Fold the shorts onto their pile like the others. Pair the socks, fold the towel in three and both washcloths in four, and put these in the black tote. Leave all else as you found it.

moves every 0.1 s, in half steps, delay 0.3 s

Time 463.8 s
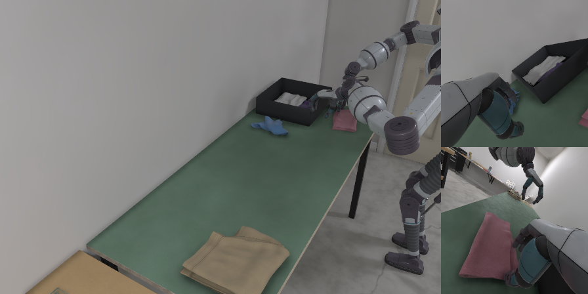C531 R677759781484597480440474424061t520517653i530598654m506598654e793667853 L626729711482597517569525432051t521477653i530406655m505406655e665684567

R493494497 L545528547494512494500t500496500i500506500m500506500
R487496494 L545530547494512494500t500496500i500506500m500505500
R480500492 L543530544493512493500t500496500i500506500m500506500
R475498490 L545530543493514493500t500495500i500506500m500506500e486534548
R472500487 L550530544494514494500t500495500i500507500m500506500e487534549
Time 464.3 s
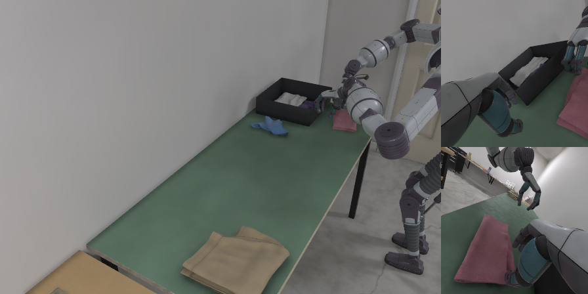C531 R676756781484597480440474424060t521518653i530598654m506598654e793665854 L636735721488598513563518424037t521472653i530415655m505414655e662695577

R471498488 L555532543492514495500t500495500i500507500m500506500
R473500489 L557534544492514495500t500495500i500507500m500506500
R476498489 L556532542493514497500t500495500i500507500m500506500
R484500494 L550536536495514496500t500495500i500507500m500506500
R488500496 L544540531494512494500t500495500i500507500m500506500
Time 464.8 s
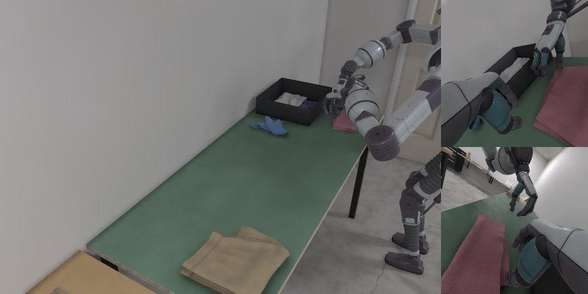C531 R669756778484597479440474424060t521518653i530598654m506598654e786665853 L649743732494600508554510417021t522465653i530425655m505423655e659705590

R494506499 L531544522494510494500t500494500i500506500m500506500
R499512498e494502499 L523544516495506496500t500494499i500504499m500506499
R500514500e496502498 L510538508496504498500t500494500m500505500
R500510500 L506532506t500495500
R502508499 L503518501t499496500
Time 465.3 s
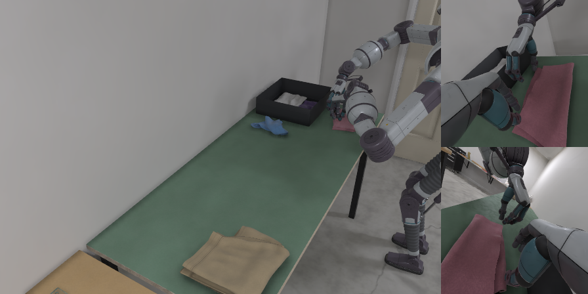C531 R666756777484597480440474424060t521518653i530598654m506598654e782666852 L660753740498600503546503411004t522458654i530434656m505432655e659714601

Lt500495500
Lt500492497i499506498m501503498
L498500501t502480492i499514494m501507496
Lt502479491i499515494
Lt502485494i500511495m500503498
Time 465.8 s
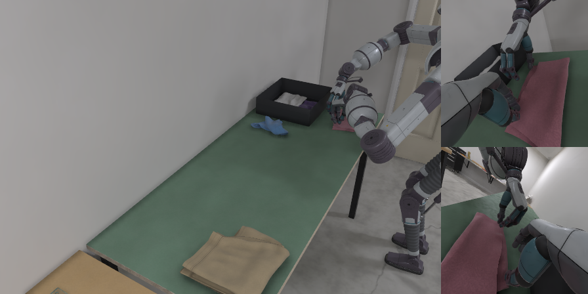C531 R666758777484597480440474424060t521518653i530598654m506598654e782667852 L661759741499600502545502411000t521451654i530435655m505436655e661717602

Lt501493498i500506498m499500500
Lt500501500i500501500m500498501
hold
hold
R500506500
R500514500
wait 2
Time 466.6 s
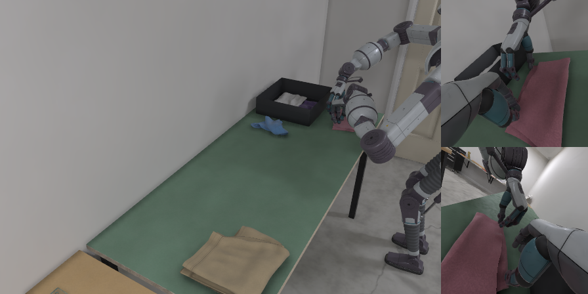C531 R666758777484597480440474424060t521518653i530598654m506598654e782667852 L661759741499600502545502411000t520451653i530436655m506437654e661717602

hold
Rt500498500 L500504500
L500508500
L500512500i500502499
Rt500498501 L500512500
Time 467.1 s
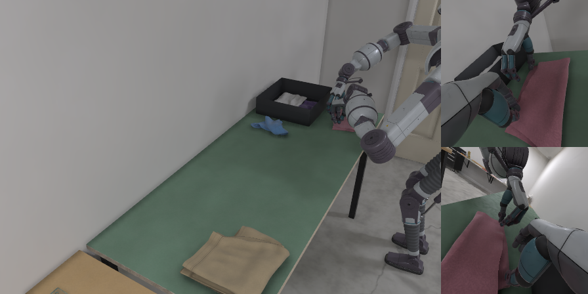C531 R666760777484597480440474424059t521519653i530598654m506598654e782668851 L661759741499600502545502411000t520451653i530436655m506437654e661717602

Lt501498499
L500504500t501497499
Lt502492498i499507498m500504499
Rt500497500 Lt503479493i499515494m500508497
Lt505468485i498523489m501512494
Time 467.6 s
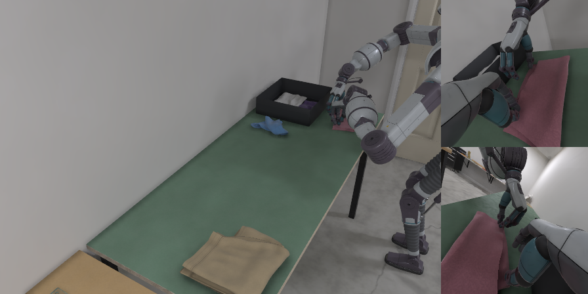C531 R666760777484597480440475424060t521519653i530598654m506598654e781668851 L661761741499600502545502411000t520451652i530436654m506437654e661718602

L500502500t505467485i498523489
L500506500
Rt500497500 L500508500
hold
hold
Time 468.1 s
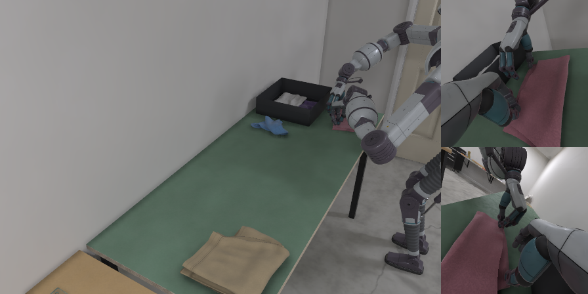C531 R666760777484597480440475424060t521518653i530598654m506598654e781668851 L661761741499600502545502411000t521447652i531438654m507440653e661718602

Rt500496500
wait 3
L499502498500498500500
L497502495500496500500
Rt501496500 L497502492500496500500
L496500491500494500500
L495500489
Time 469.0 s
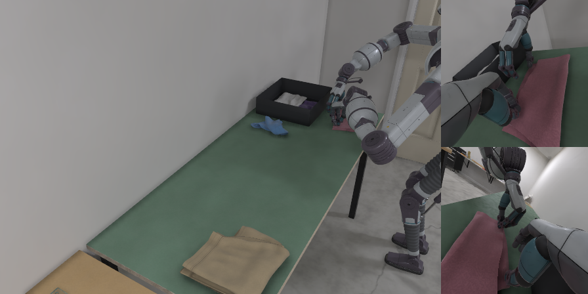C531 R666760777484597480440474424060t521518653i530598654m506598654e781668851 L661762740499600502545502411000t521447652i531438655m507440653e662718602

L495500489500494500500
L496502491500494500500
L496502491498494501500
L496502491498494501500
Rt500496500 L496502491
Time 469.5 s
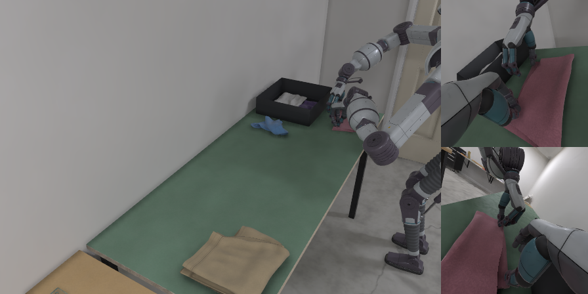C531 R666760777484597480440474424061t522518653i530598654m506598654e781668851 L660762738499600502550502413000t521447652i531437655m507440653e663718599

L496502491500496500500
L497500492500496500500
L497500495e495494496
L498502497
hold
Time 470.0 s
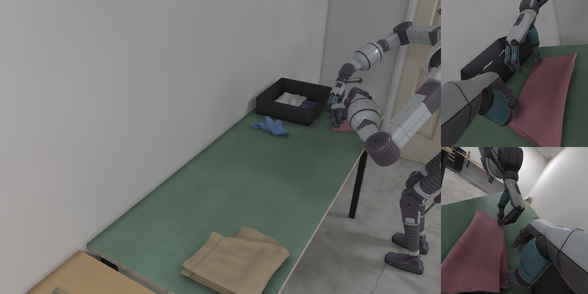C531 R666760777484597480440474424061t521518653i530598654m506598654e781668851 L659762736499600502553502415000t521447652i531437655m507440653e664718598

Rt500496501
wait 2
R501496502t500493500i500503500m500503500 L500490500t504475488i498518491m500505496
R501488502t500492500 L500476500t502499498i499496500m499487502
R498476501 L500462500500498500500t501523502i501477501m499471503
R499470498500498500500 L496456498501498502500t503528502i503467500m499466503
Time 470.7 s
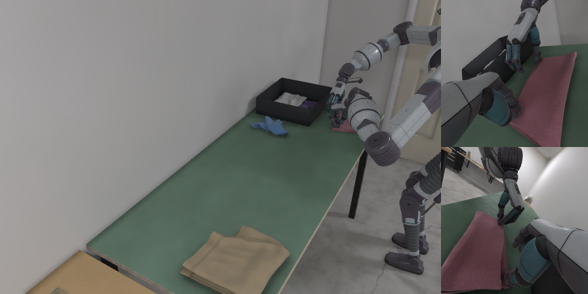C531 R666759777484597480440474424061t521518654i530598654m506598654e781668851 L659762735499600502554502416000t521447652i531437655m507440653e663717597

R501470494503494498500t500502500e492472503 L489452490504496502500t501533502i501472500m500478500
R505474490507490496500t500504500e482468502 L478452481505494504500i500483499m500486498
R507476481507488496500e478466500 L464456471508492504500m500494499
R511482473508486495500 L451460462508492505500
R515482469508486495500 L445460457508492505500
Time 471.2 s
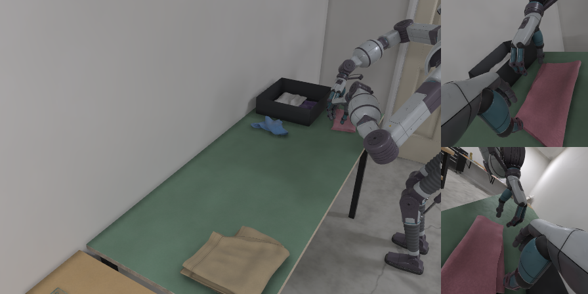C531 R666753776485597481442476423070t521511654i530601654m506601654e782664852 L658752734498600503556504417049t522476654i530405655m506407655e661714596

R516488466507486493500 L444464455506494506500
R517494467507486493500 L445466457506492506500
R514496467508486495500 L448466460508492505500
R514498467508488495500 L451466462508490505500
R511498469509488496500 L451466462507490507500e505450456
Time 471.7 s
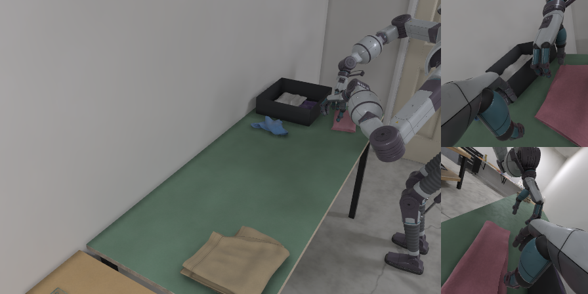C531 R670749770492599486450484415067t521514654i530601654m506601654e776657852 L645742724493599509560512421060t521483653i530402654m506402655e661703585

R514502467508488495500e463476491 L454466463507488507500e505450461
R513504465508486495500 L453468464507488507500
R510502467508488495500 L455470467507490507500
R511504469508488497500 L460478469506490506500
R508504476506492498500 L469482475505492504500
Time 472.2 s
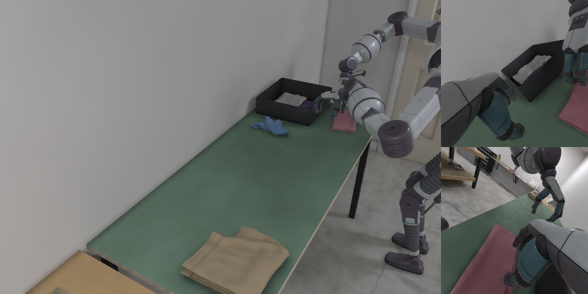C531 R674749762497600493459492409067t521514654i530601654m506601654e768652850 L633733715486598514567520428060t521483653i530402654m506402655e663691573

R508504483503494498500 L478486481504494502500
L487494492
R501500497 L493498497
hold
L500500500
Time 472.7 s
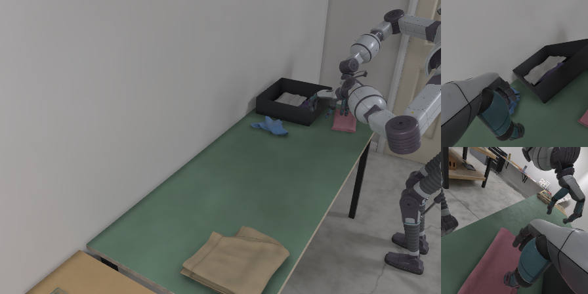C531 R676750756499600498467498406067t521514654i530601654m506601654e761649848 L624728709482597518570525434060t521483653i530402654m506402655e665682566

hold
R502510499
R505526497500502500500
R507540496500504500500e491510497
R506544494500506500500
R504534495
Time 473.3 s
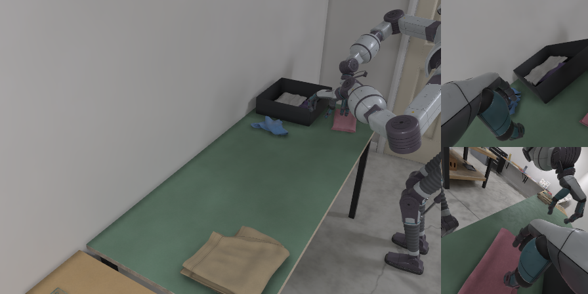C531 R676751756499600498467498406067t521514654i530601654m506601654e761649848 L624728708482597518570526434060t521483653i530402654m506402655e665682566

R503518498
hold
hold
hold
R500510500
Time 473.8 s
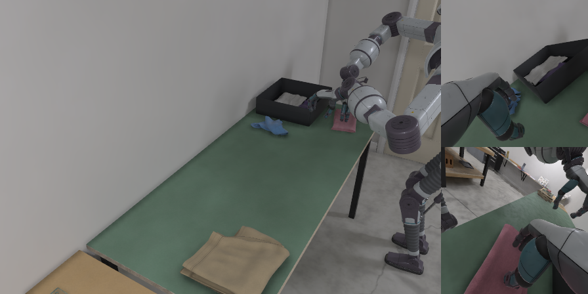C531 R678759755500600498464498407067t521514654i530601654m506601654e759652847 L624728708482597518570526434060t521483653i530402654m506402655e665682566

R500518500
hold
hold
R500500500
hold
